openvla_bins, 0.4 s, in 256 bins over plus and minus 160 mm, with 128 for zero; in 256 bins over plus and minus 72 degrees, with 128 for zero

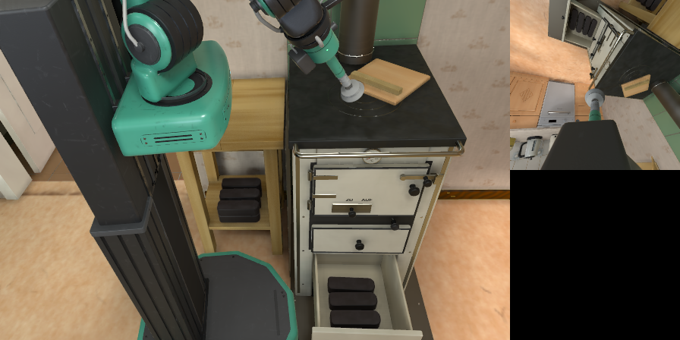R 181 -146 704, 55 36 76, -41 -68 61, 40. Camera 1493, -8 -73 -68

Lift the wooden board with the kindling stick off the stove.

155 111 165 86 97 84 255
